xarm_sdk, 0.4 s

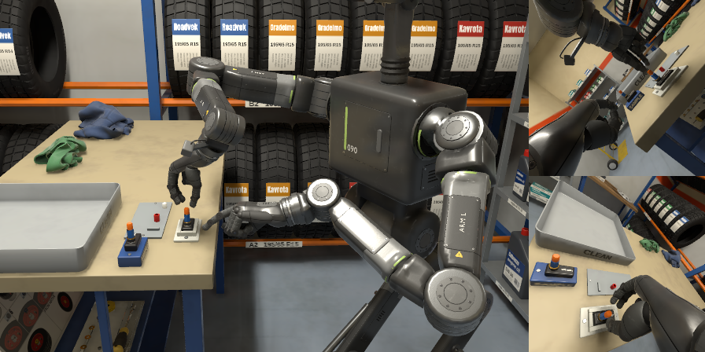R 455 -193 93, 1 -1 -100, 44 -90 1, 24, tips 15 27 125, 24 66 126, 6 66 125, -10 41 65, -21 39 58. L 440 1 62, 55 -17 -82, -62 58 -53, 0, tips 32 -78 95, 29 -110 122, 5 -40 64, -10 -38 59, -22 -37 55. Base. Camera 858 811 580, -49 -79 -37, -85 52 1
right.set_servo_cartesian([454.8, -193.0, 93.4, 179.4, -0.3, 26.1])
right.set_gripper_position(211)
right.move_thumb(15.0, 27.4, 124.6)
right.move_index(23.9, 66.2, 125.7)
right.move_middle(6.5, 66.3, 125.1)
right.move_ring(-10.3, 41.1, 64.8)
right.move_little(-21.3, 39.4, 57.7)
left.set_servo_cartesian([440.0, 0.8, 62.2, -147.0, 12.5, -125.2])
left.set_gripper_position(0)
left.move_thumb(32.4, -77.7, 94.5)
left.move_index(28.9, -110.0, 121.6)
left.move_middle(5.4, -39.8, 64.2)
left.move_ring(-9.9, -37.6, 58.6)
left.move_little(-22.1, -37.2, 54.8)
base.move(0.0, 0.0, 0.0)

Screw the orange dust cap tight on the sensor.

right.set_servo_cartesian([455.2, -224.7, 118.0, 172.2, -5.1, 47.6])
right.set_gripper_position(417)
right.move_thumb(15.0, 15.9, 124.6)
right.move_index(23.9, 78.0, 125.7)
right.move_middle(6.5, 78.1, 125.1)
right.move_ring(-10.3, 39.9, 66.4)
right.move_little(-21.5, 39.4, 59.2)
left.set_servo_cartesian([439.6, 1.1, 61.6, -147.0, 12.5, -125.2])
left.move_thumb(32.4, -77.7, 94.4)
left.move_middle(5.4, -39.8, 64.1)
left.move_ring(-10.0, -38.1, 58.4)
left.move_little(-22.0, -37.2, 54.7)
base.move(-0.1, 0.0, 0.0)
